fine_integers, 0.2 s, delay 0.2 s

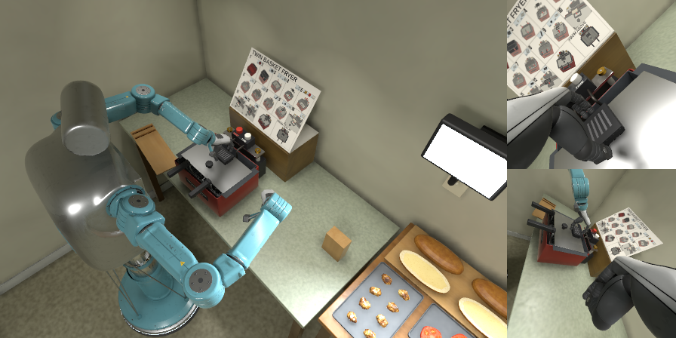R 402 -420 1132, 0 0 -100, 64 77 0, 0, tips 21 44 81, 17 48 124, 6 44 75. L 521 -6 993, 0 4 -100, -100 -4 0, 65, tips 15 -6 125, 21 -86 125, 4 -87 125. Base. Camera -28 -849 2139, 41 47 -78, 75 -66 -1
40210,-41961,113156,10767,29512,-23,0,2068,4395,8070,1727,4771,12447,593,4386,7467,52079,-571,99315,-22504,21579,425,6511,1530,-647,12469,2095,-8635,12547,360,-8681,12536,0,0,0

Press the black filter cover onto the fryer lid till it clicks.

40211,-41960,113157,10766,29511,-23,0,2061,4386,8062,1727,4846,12467,595,4386,7456,52083,-577,100754,-22505,21582,425,6401,1534,-694,12470,2093,-8598,12547,364,-8698,12537,1,1,0
